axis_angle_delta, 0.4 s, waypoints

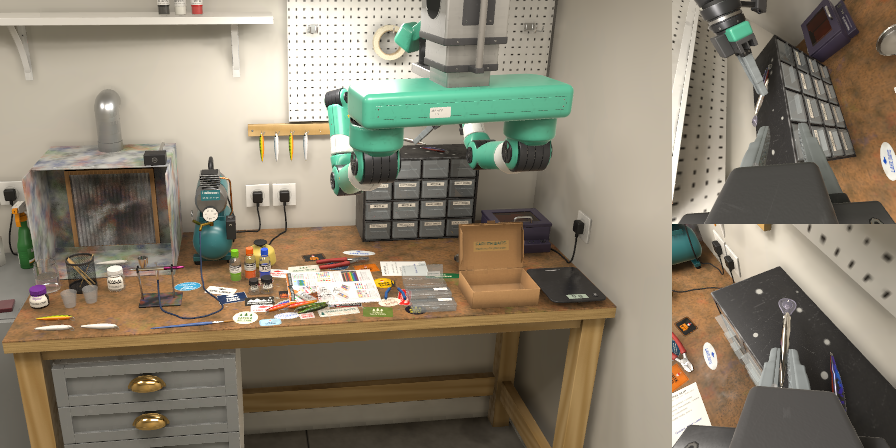R 617 -156 359, 57 40 -72, 65 -75 9, 9. L 514 10 416, 44 -71 -56, -66 17 -73, 34. Base. Camera -1528 715 985, 89 -24 -38, -26 -97 1

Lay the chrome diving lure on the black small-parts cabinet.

right position: 2.7 -0.7 -3.1; rotation: 0.32 0.58 -0.74 8.7; gripper: 0.0
left position: 0.0 0.1 0.0; rotation: 0.27 0.67 -0.69 0.1
base: 0.0 0.0 0.0
